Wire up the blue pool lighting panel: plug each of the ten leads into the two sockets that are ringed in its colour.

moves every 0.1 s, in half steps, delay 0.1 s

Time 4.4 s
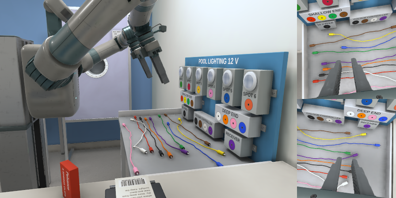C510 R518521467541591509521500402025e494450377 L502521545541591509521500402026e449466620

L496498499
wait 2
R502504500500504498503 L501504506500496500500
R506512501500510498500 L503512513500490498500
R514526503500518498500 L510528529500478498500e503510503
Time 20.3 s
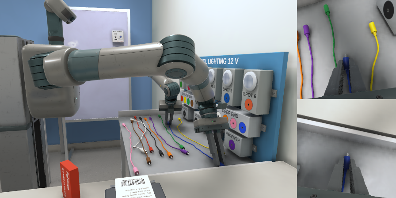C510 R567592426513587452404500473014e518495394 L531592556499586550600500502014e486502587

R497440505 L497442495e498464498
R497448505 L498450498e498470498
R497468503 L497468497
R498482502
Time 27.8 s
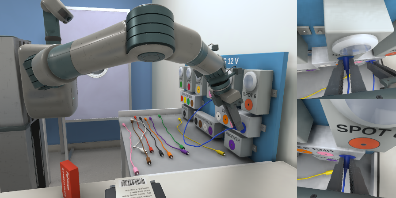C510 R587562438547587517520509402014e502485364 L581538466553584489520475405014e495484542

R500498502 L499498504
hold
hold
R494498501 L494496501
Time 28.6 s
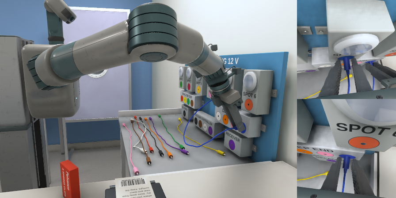C510 R586561438548586518520509402026e500483362 L580537467554583488519474405026e494481545

R433450500498514500500 L442472551502486502500
R421452503498522502500 L438488577502476502500
R418460509498530502500 L439510601502468502500
R417466515498536502500 L445530619502464502500
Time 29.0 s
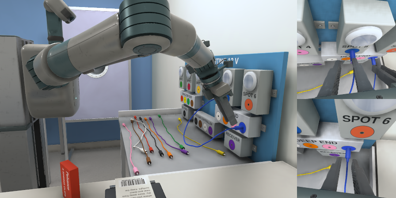C510 R576554437550586513512508401026e496479359 L572534474555583493527475407029e492476555

R418472517498538502500e506462528 L449544630503460505500
R420472519498540502500 L451550633503458505500
R420474517497542503500 L451552633503458505500
R418474517497542503500 L451552633503458505500
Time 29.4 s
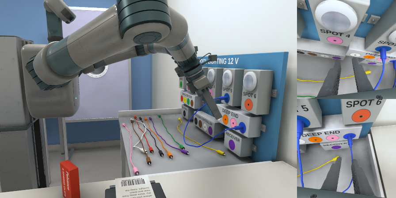C510 R563550440551586502491507401026e497473363 L564540494554584506547476415029e489477568

R418474517495542503500 L451554633503458505500
R418474519496540501500 L451554633503458505500
R420476519496540501500 L451552633503458505500
R418478517498540502500e517458563 L451552633503458505500
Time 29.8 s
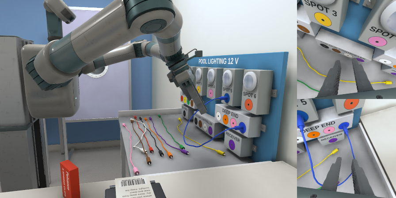C510 R551546442549587489468505405026e500467371 L556549515549585519565478428029e486480580

R420486517498542502500 L451552633505458505500
R418496517497542503500 L451552633505458505500e477522560
R418512517497542503500 L451554631503458505500e475524560
R420524517495540503500 L451554631503458503500
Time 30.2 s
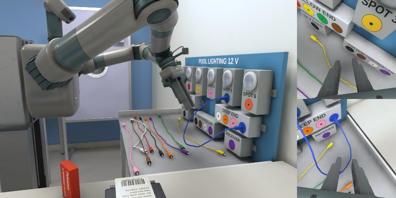C510 R538544445544587477448504415026e502461381 L549558536541586531581481444029e481483590

R422536518496540501500 L452558627503458503500
R422544518498540502500 L454564625503458503500
R425548516498542502500 L455570621503458505500
R429546515498540502500e530514576 L458576616503460505500
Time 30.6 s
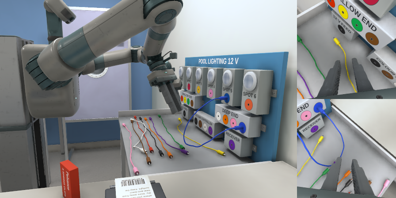C510 R526550448537587467430502428026e507461393 L542568556532586540592483464029e477488600

R435542515497536503500e526514569 L469572606503464503500
R444536512498532502500 L486566593503468503500
R458526507500524502500 L515552573502476500500
R471518504500516502500 L544538553502484502500
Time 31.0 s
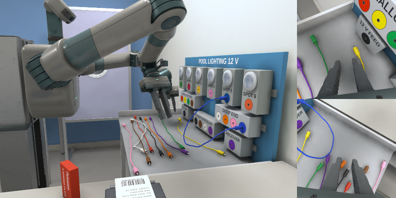C510 R517557450529586459418501443026e511463403 L538579573521586547597485483029e474495606

L564526536
L571518524
L561510513
L545504510
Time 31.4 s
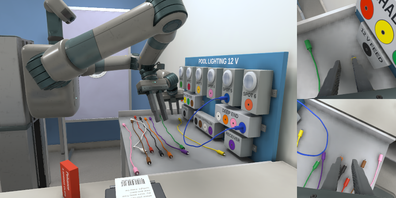C510 R514559450526587457415500448026e511463404 L547584579517586548598487488029e477499602

L526502504
hold
hold
L500498500500500498500
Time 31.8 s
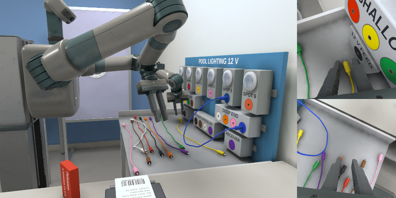C510 R514559450526587457415500448026e512463404 L552585580518586548598487488029e478500600

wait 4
L498498498
hold
hold
L498506498
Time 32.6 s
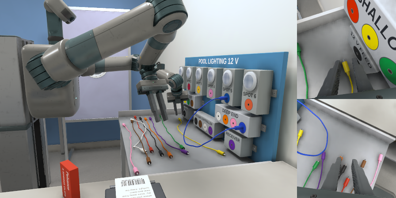C510 R514559450526587457415500448026e511463404 L552585580518586548598486488029e478500600

L497516497500498500500
L497532497
L497540497500496500500
L498540498
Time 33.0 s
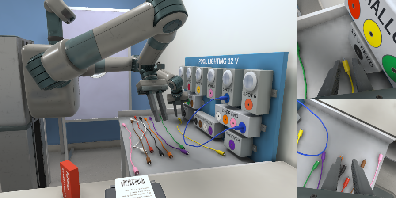C510 R514559450526587457415500448026e511463404 L552589580518586548598486489029e479502599

L498534498
L498524498
L498516500
hold
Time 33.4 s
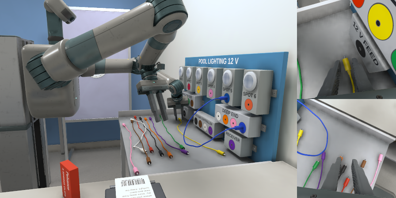C510 R514559450526587457415500448026e512463404 L552594579517586549598486490029e480505598

L498504500
L498504500500500500471
hold
hold
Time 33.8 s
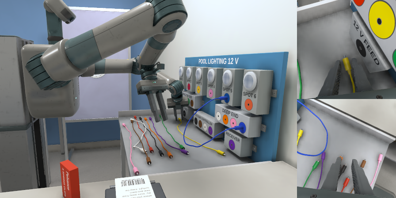C510 R514559450526587457415500448026e512463404 L552594579517586549598486490015e480506598

hold
L498500500
L498490500
L497478497e500484498
L497456495
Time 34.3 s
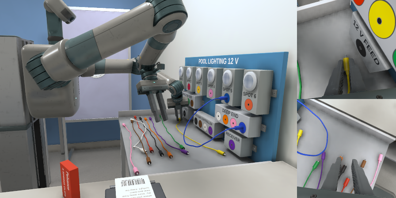C510 R514559450526587457415500448026e512464404 L552594579517586549598486489014e480505598

L497442493
L499440496
L499450496
L498466498
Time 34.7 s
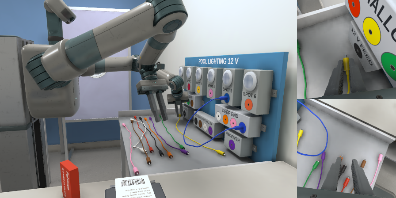C510 R514559450526587457415500448026e511463404 L552585579517586549598486490014e479500599

hold
hold
hold
hold
R509490504 L486494497
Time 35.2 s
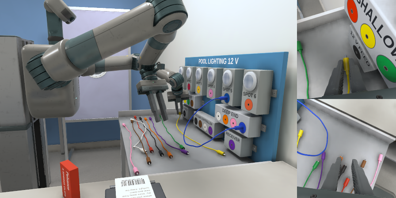C510 R514559450526587457415500448026e511463404 L552583579517586549599486490014e479498599

R522480511500502498503 L471488494
R548462523 L445478490
R570446534500504498500 L425470488500498500500
R589432542500504498500 L413466497500494502500
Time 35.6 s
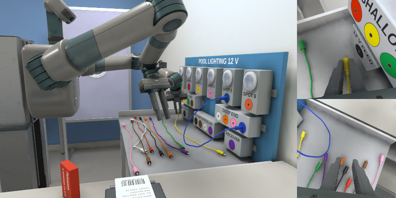C510 R519555452526587457414500448029e511462405 L547581577518586549598486489014e477496602

R600426548501506496500e496478530 L413468512499486506500
R608426550501506496500e498480538 L428474540498476510500
R612428551501506496500e500484547 L443482563499466512500
R612436551503504497500e505494554 L457488585499458514500
